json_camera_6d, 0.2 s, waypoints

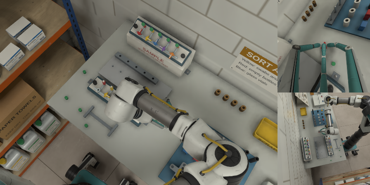R 127 91 1023, 66 14 74, -46 85 26, 26, tips 0 -21 199, 17 11 200, 15 -9 183. Base. Camera 1006, 0 -38 -92
{"arm": {"position": [0.127, 0.091, 1.023], "rotation": [0.591, 0.512, -0.624, -0.464, 0.848, 0.256], "gripper": 0.026, "thumb": [0.000, -0.021, 0.199], "index": [0.017, 0.011, 0.200], "middle": [0.015, -0.009, 0.183]}, "base": [0.000, 0.000, 0.000]}

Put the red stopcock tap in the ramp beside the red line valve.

{"arm": {"position": [0.127, 0.096, 1.034], "rotation": [0.589, 0.515, -0.624, -0.461, 0.847, 0.265], "gripper": 0.027, "thumb": [0.000, -0.021, 0.200], "index": [0.017, 0.011, 0.200], "middle": [0.016, -0.009, 0.181]}, "base": [0.000, 0.000, 0.000]}
